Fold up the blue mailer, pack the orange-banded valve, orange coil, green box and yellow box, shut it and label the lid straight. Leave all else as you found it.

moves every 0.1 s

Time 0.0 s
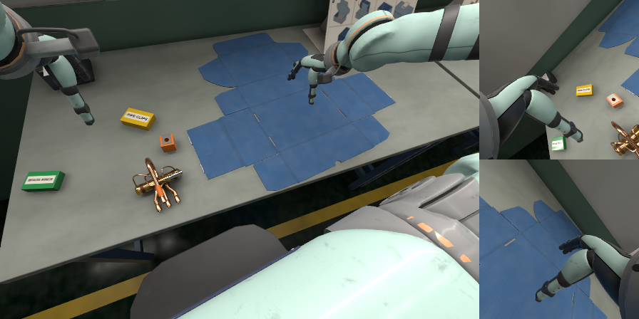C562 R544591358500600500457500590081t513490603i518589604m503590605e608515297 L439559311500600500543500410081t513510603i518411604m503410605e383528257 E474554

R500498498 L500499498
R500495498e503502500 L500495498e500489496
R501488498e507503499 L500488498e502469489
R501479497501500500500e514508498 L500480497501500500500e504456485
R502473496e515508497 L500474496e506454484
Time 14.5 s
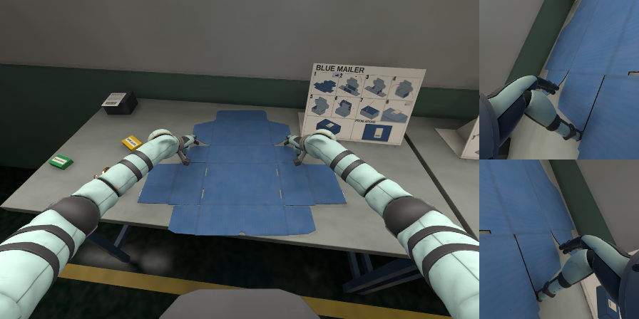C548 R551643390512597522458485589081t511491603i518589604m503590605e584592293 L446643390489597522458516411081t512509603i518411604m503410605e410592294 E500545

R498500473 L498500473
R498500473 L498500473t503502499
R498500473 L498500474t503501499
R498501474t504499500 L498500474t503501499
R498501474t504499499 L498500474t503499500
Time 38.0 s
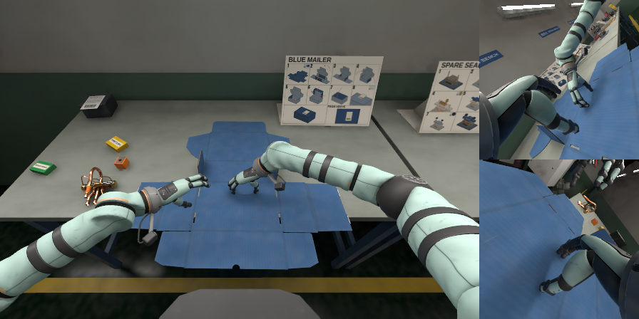C548 R500643346499600501400499501062t513501604i518575605m503575605e578583303 L467619324541584535435554446065t512500605i517422605m503422605e379597252 E500545

Rt500503501 L502515451499494501500
L502514451499494501500
Ri500500501 L502514451499495501500
Rt500503500 L502514452498495501500
L502513457498495502500
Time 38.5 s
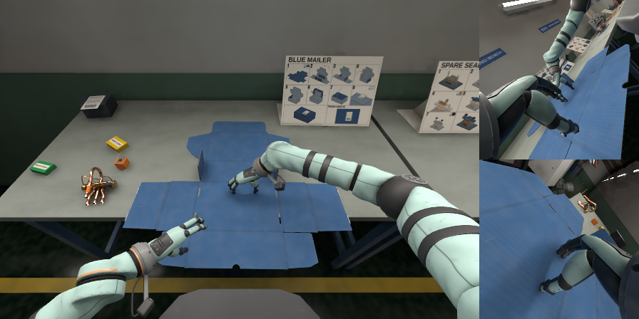C548 R500643346499600501400499501061t512501604i517575606m503575605e578583303 L467627297535586538441552438065t512500605i517422605m503422605e386604218 E500545

Rt500504500i500499500 L503512462499496501500e528498439
Rt500505501i500498500 L505519471499497501500e544503439
Rt500504501 L508532484499497501500e539506461
Ri501499500 L512539498e525510490
Rt501503500i501499500 L515537512e517517511
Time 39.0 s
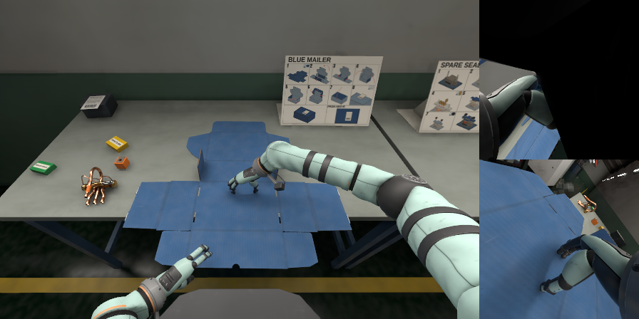C548 R500643346499600501400499502061t512501604i517576605m503575605e578583303 L471642287533586539444551435065t512500605i517422605m503422605e402606196 E500545

Rt501505500i501498500 L515524521e513519521
L513505524499502500500
Rt500504500 L511486520499505500500
L507472512499510500500
Rt500503501i500499501 L504465509500515500500t498494500
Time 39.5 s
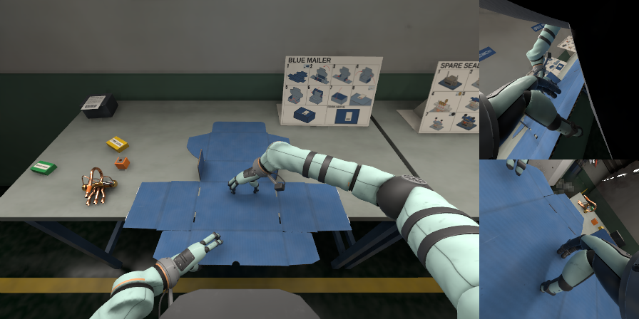C548 R501644346499600501400499502062t512501604i517576605m503575605e578583304 L477639295536587535437550441071t516506604i517422605m503422605e403613209 E500545

L504466511500518500500t496491501
Rt501502501m501500501 L505469515500519500500t496490501
Ri501500500 L507472519500519500500t495491500e467484568
Rt501505500i501498500 L507476523499518500500t495490500e474480569
Rt501509500i501496500m500499500 L506479528499517500500e481476567
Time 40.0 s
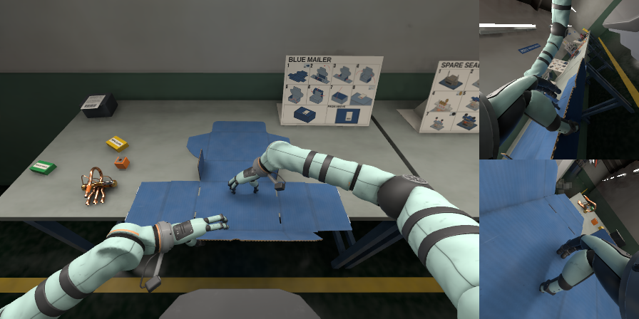C548 R501643346499600501400499502061t512501604i517575605m503575605e579583303 L480624302545587521421550465063t513498604i517422605m503422605e385606240 E500545

Rt501508500 L506483533500512500500e490477558
Rt501507500i500497500 L505488540500506500500t496495501e500484547
Rt500505501i500498501m500500501 L503495542t497496501e506491537
Rt500504501 L502503540t496496501e509496528
Ri500499501 L501509535e510500521
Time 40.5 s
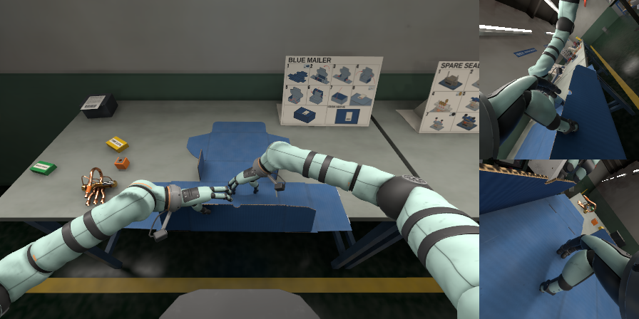C548 R500644346499600501400499501061t512501604i517575606m503575605e578583303 L482622322547587517418550471062t513497605i517422605m503422605e385599264 E500545

Rt500503501i500499500 L500511529t496497500e510503515
Rt501505500 L500510520
Rt501508500i500496500m500499500 L501505510t495499500
Rt501509500 L500501504t495500500
Rt501507500i500497500
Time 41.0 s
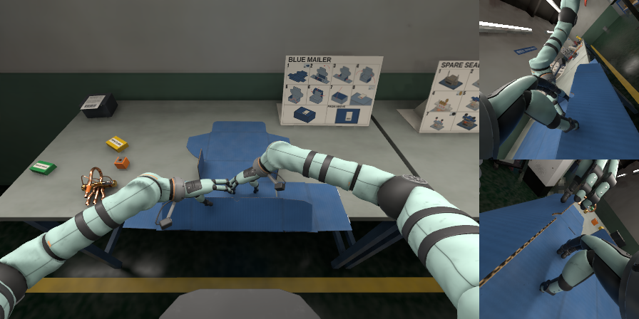C548 R500643346499600501400499501062t512501604i517576605m503575605e578583303 L482625329547587517418550471061t515496605i517422605m503422605e388600268 E500545

Rt501506500 Lt493501499
Rt501504501i501498501m501499501
Rm501500501 Lt492502499
Rt501503501
Ri500499500 L500497495t492503499
Rt500504500 L500489481t491503499
Rt500507500i500496500m500499500 L498483467500500501500
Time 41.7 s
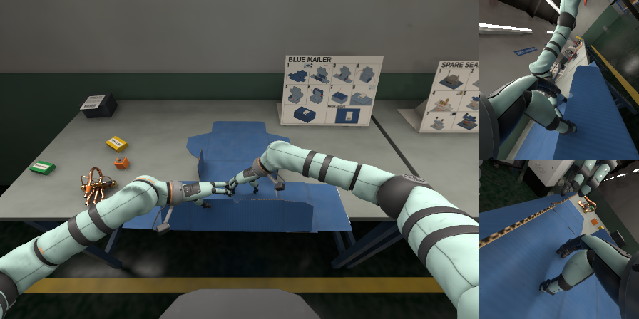C548 R500643345499600501400499501062t513501604i518575605m504575605e578583303 L481622323546587517418549471063t508498604i517422605m503422605e386599266 E500545

Ri500497500 L494481458499498502500t497503499
Rt500505500i500498500 L487481458497494505500t499502499e483494470
Rt500504501m500500501 L478481465494491508500t501502499e482489472
L471485475491489509500t503501500
Rt500503501i500499501 L466493486489488508500t505499501
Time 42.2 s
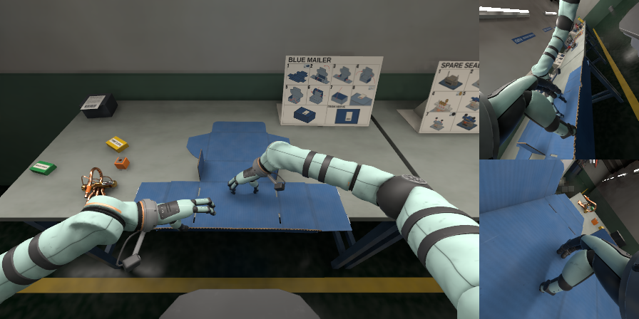C548 R500643346499600501400499501062t512501604i517575605m503575605e578583303 L470613305533593514419536454066t509501604i517422605m503422605e376594252 E500545

L464500493487488507500
Rt500503500 L463502496486489506500
Rt500504500i500499500 L464502496487489506500
Rt500506500i500497500m500499500 L465503496487489507500
Ri500498500 L473502497490492506500t501500500
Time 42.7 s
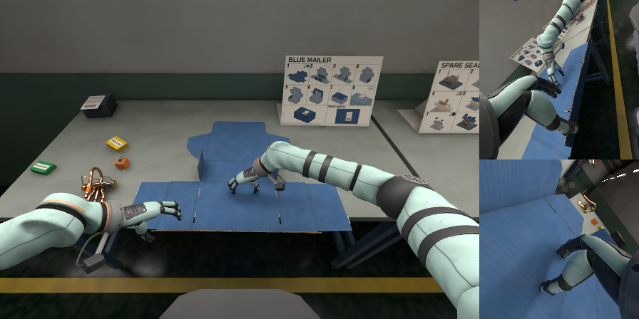C548 R501643346499600501400499501062t512501604i517575605m503575605e579583303 L450615301520598497428513432064t512499604i517422605m503422605e365575245 E500545

Rt500505501m500500501 L487500500495496503500
Rt500504501i500499500 Le500501498
hold
Rt500503500 L501500501
hold
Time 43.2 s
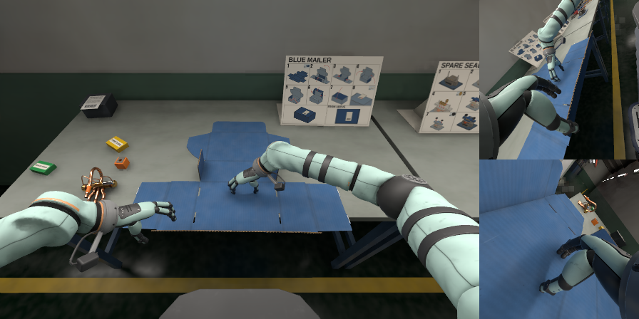C548 R500643346499600501400499501062t512501604i517575605m503575605e578583303 L447615301519598495429510430064t513499604i517422605m503422605e364572243 E500545

Ri501500500 L501506502
Rt500503501m500501501 L501520503
L501534508
Rt500502501 L502542517
L502539525
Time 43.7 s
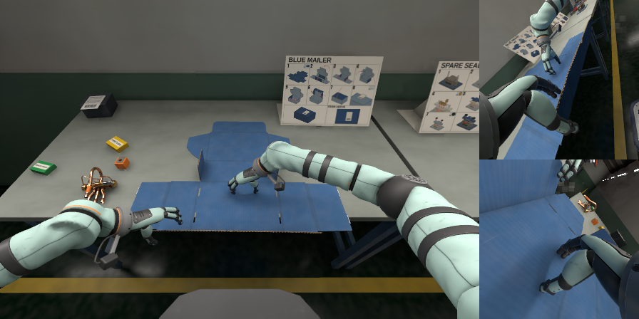C548 R501643346500600501400500501062t512501605i517575605m503575604e579583303 L448631306520598495429511430064t513499604i517422605m503422605e368582243 E500545

L502526532
L503510535
Rt500503500 L507495536
Rt500504500 L515487535t500499500
L523485531
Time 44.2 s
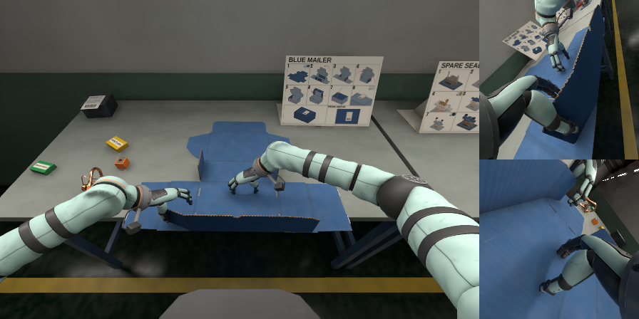C548 R501643346499600501400499501062t512500604i518575605m503575604e579583303 L452633324519598495429510430065t513500604i517422605m503422605e375589257 E500545

L530486524e520512530
Rt500503501 L536489516
L539492507t500497501
L541495498
L539500489t501496501
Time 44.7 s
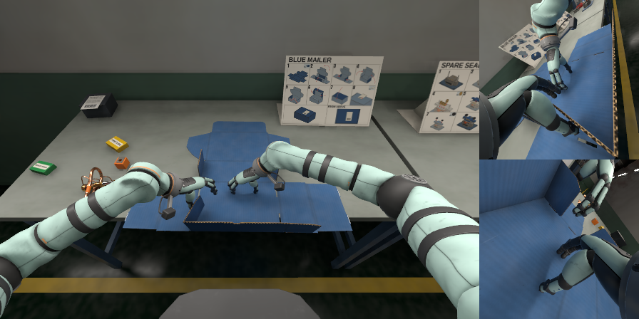C548 R500643346500600501400500501062t513501605i518575605m504574604e578583303 L472629328519598495429510430066t511501604i517422605m503422605e387596272 E500545

L534506481
Rt500505500i500499501m500500501 L527510477t502496500
Rt500506500i500498501 L519511477
L511508482t502498500
L504503491t502500500
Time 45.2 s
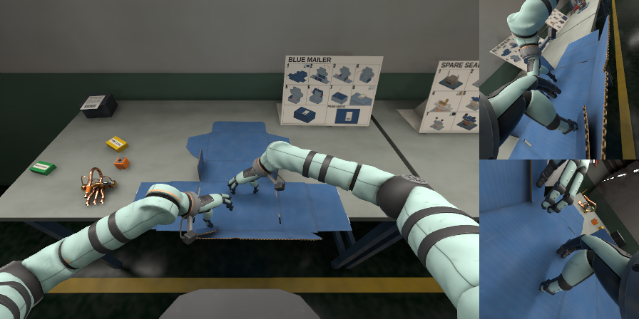C548 R500643346499600501400499501061t513501604i518576605m504575605e578583303 L483633317519598495429510430061t512496605i517422605m503422605e394604269 E500545

Rt500504500i500498500 Lt502501500
Ri500499500 L500500501t502502500
Rt500503500
R500499501500500500500 Lt501503500
Rm500500501
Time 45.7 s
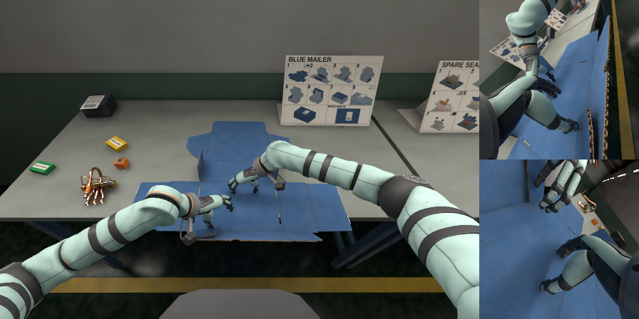C548 R500643345499600501400499501059t513503604i517575605m503575605e578583302 L483633316519598495429510430063t514498605i517422605m503422605e394604268 E500545

hold
R501500498 Lt500502500
hold
R500498498 Lt500502499
hold
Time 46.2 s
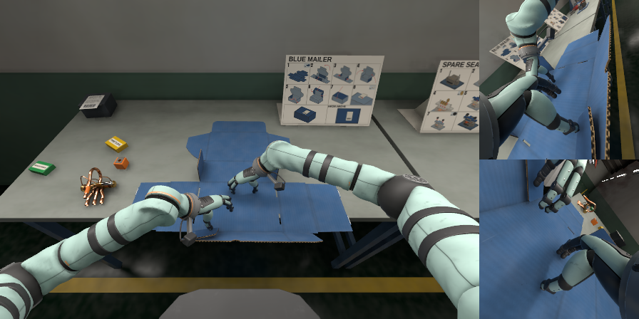C548 R500643345499600501400499501059t513504604i518575605m503575605e579583302 L483633316519598495429510430064t513499604i517422605m503422605e394604267 E500545

hold
hold
L496491503505503504500t500502500i500499500m500499500
Ri500501500m500501500 L491483508510506509500t500503500i500498500m500498500
Rt500499501i500502500m500502500 L484478509509505508500
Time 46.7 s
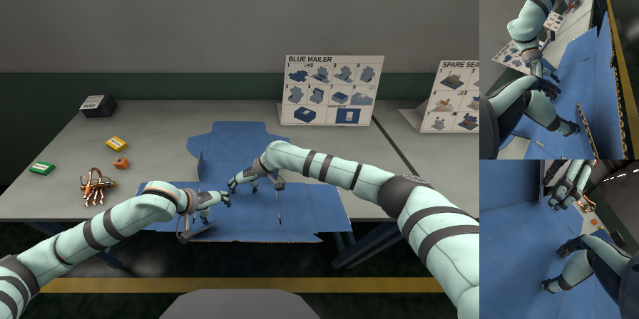C548 R500643345499600501400499501059t513504604i518575605m503575606e579583302 L479629319511599503425511435067t513501604i517421605m503421605e392602270 E500545

Rt500497500i500503500 L476474509506503505500t500502500
Rm500502500 L468470502
R500497499 L466467493501501501500t500499500
R502489497500500499500 L477466487500503501500
R503479496 L492468486499507502500
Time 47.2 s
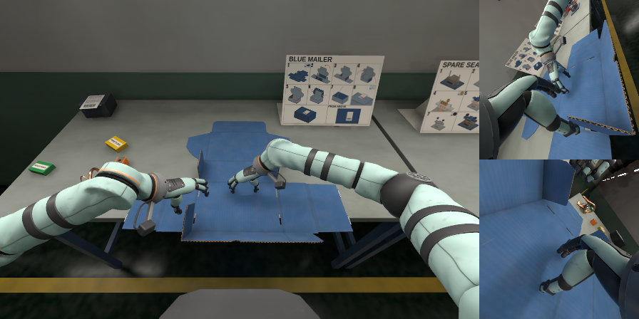C548 R501640344500600501400500501064t512501604i518578605m503578606e580582302 L465612317508599507421510440068t513501604i517421605m503421605e379586269 E500545

R504466499 L509481497499512502500
R506456503 L521495510498516502500e517500527
R515459512501500500500 L525502516498517503500
R524468523 L525503517499518503500
R531479529502500500500 L525503516499518502500
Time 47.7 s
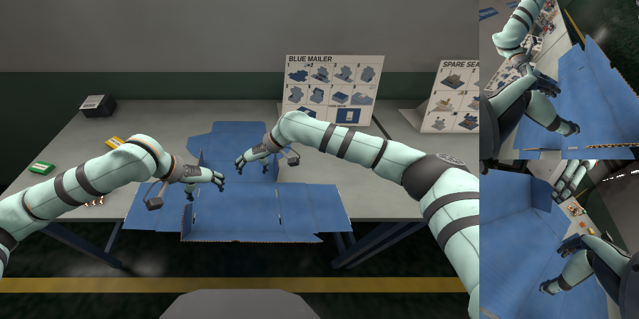C548 R508621351500600502400500501064t512501604i518578605m503578606e585571304 L476611323504600502406505467068t513501604i517421605m503421605e386583283 E500545

R534488532 L525503516499518502500
R536492534502501500500 L525504516500517502500
R536494534503501500500 L524508515500517502500
R533499531503501499500 L521521513499515502500
R528505526503501499500 L517534511500512502500
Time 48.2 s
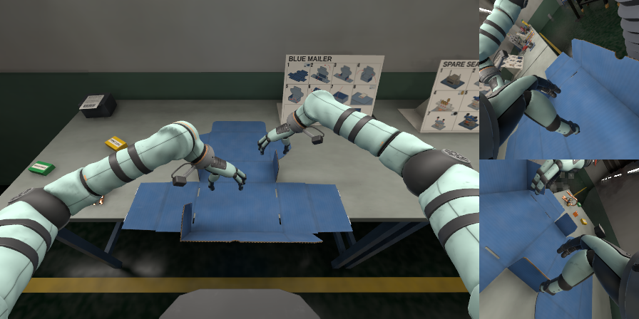C548 R527619370500600506400500503064t512501604i518578605m503578606e585568305 L488619332500600499400500497068t513501604i517421605m503421605e402584295 E500545

R516514515 L509543506501507501500
R506521505 L502548501e514528487
R500523500 L499547498e511528484
R499521498 L498542498
R499513498 L499530498
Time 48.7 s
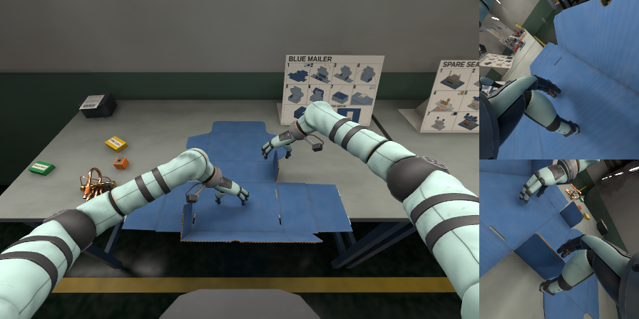C548 R530630373500600507400500503064t512501604i518578605m503578606e580573305 L490643333500600500400500501068t513501604i517421605m503421605e410596290 E500545

L499517498
L498510499
L498510499t500499501
Li501500500m501498501
hold
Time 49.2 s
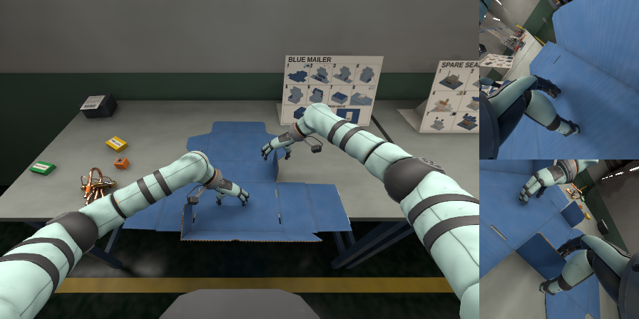C548 R530631374500600508400500503064t512501604i518578605m503578606e579574306 L490644334501600501400501501067t513502604i517421605m503422604e411598290 E500545

Rt500504500i500498500m500498500 Lm501497501
R500499500t500506500i500496500m500495500 L498510499499500501500m500496502
Rt500506500i500496500 Lt499499500m500496502
Rt500506500i500496500m500495500
Rt500505500i500495500m500495500 Li500499500m500495502
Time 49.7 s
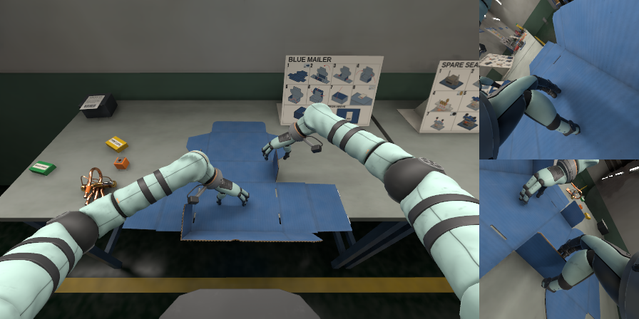C548 R530631374500600508400500503052t513508604i517573605m503572606e579574306 L490644334501600501400501501068t513502605i518421605m504422604e411598291 E500545

Rt500505500m500495500 Lt499498500
Rt500505500i500495500m500495500 Lm500494502
Rt500504500i500495500m500495500
Rt500504500i500495500m500495500 Lm500493502
Rt500504500i500495500m500494500 Lt498497500
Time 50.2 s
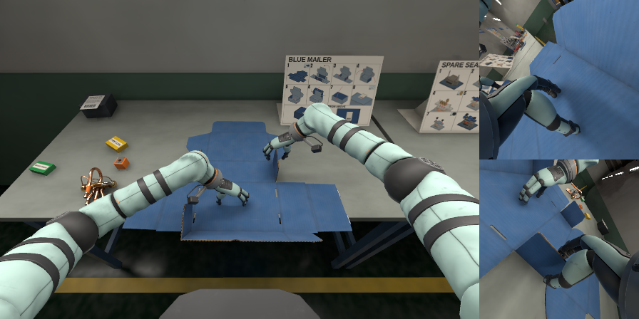C548 R530631374500600508400500503039t513514604i517566605m504565606e579574306 L490643334501600501400501501068t513502604i518420605m504422605e411598291 E500545

Ri500495500m500494500 Lm500493502
Rt500504500i500495500m500494500 Lm500492502
Ri500495500m500494500
Rt500504500i500495500m500494500 Lt498497501
Rt500504500i500495500m500494500 Lm500492502
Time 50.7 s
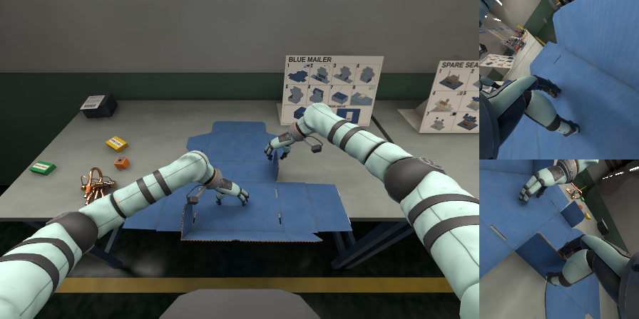C548 R530631374500600508400500503026t513519604i517558605m504556606e579574306 L490643334501600501400501501067t513501604i518420605m504422605e411598290 E500545

Rt500504500i500494500m500494500
Rt500504500i500494500m500494500 Lm499491502
Rt500504500i500494500m500494500
Rt500504500i500494500m500494499 Lt497498500
Rt500504500i500494500m500494499 Lm500490501
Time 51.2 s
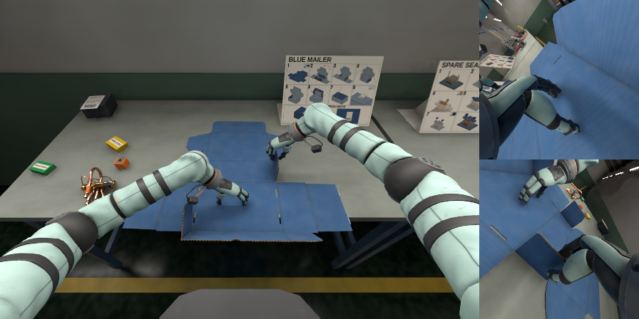C548 R530631374500600508400500503011t513524604i517550606m504547605e579574306 L490643334502600501400502501067t513501605i518420605m503422606e411598291 E500545

Rt500504500i500494500m500494500
Rt500505500i500494500m500496500 Lm500490501
Rt500505500i500494499
Rt500505500i500496499
Rt500503499i500496499m500498499 Lm500489501
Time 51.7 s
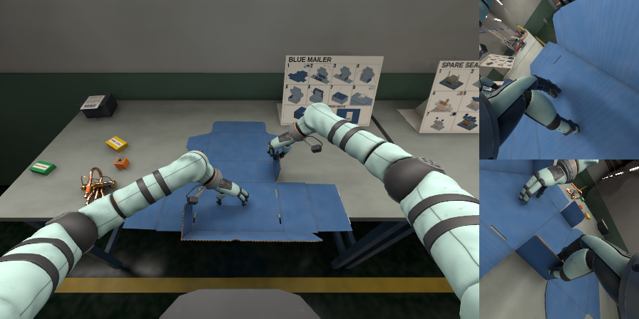C548 R530630374500600508400500503001t513529605i517542605m504543606e579574306 L490643334501600501400501501067t513500605i518420605m503421605e411598290 E500545

Rt501509497i500493498m500496498
Rt501516494i499489495m500493497
Rt502518493i499488494m501493496 Lt497499500
Rt502519492i498488494m501492496 Lm499489500
Rt502519493 Lm499488500
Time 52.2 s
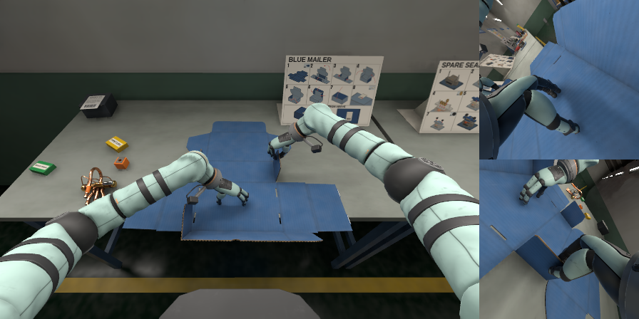C548 R530631374500600508400500503000t513530604i517540605m504541605e579574306 L490643334501600501400501501067t513500605i518420605m503421605e411598290 E500545

Ri501489495
Rt502518493
hold
Lt497500499
Lm500488500
hold
